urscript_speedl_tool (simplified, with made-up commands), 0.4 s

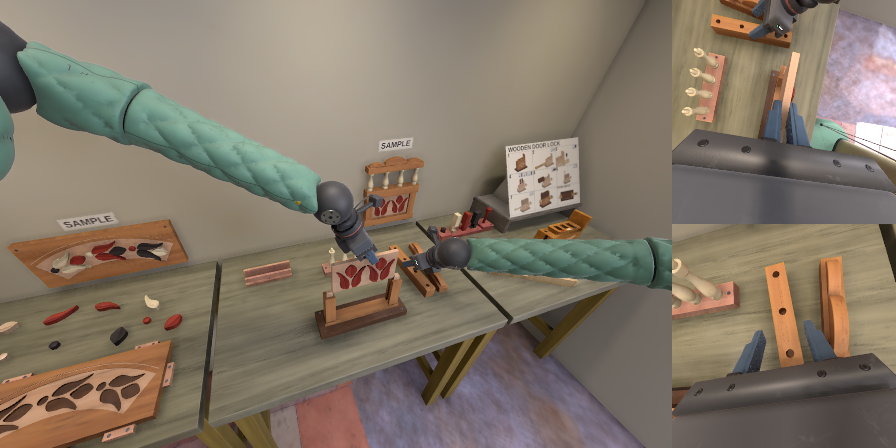R 273 620 621, -25 76 60, 93 2 36, 54. L 90 435 453, 48 87 15, 30 0 -95, 8. Camera 683, 0 59 81, 100 0 0

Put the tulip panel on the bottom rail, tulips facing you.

right: speedl(in_tool([0.000, 0.000, 0.000, 0.00, 0.00, 0.00]), a=5)
right: rq_move(129)
left: speedl(in_tool([-0.013, 0.001, 0.020, 0.00, 0.00, 0.00]), a=5)
left: rq_move(255)
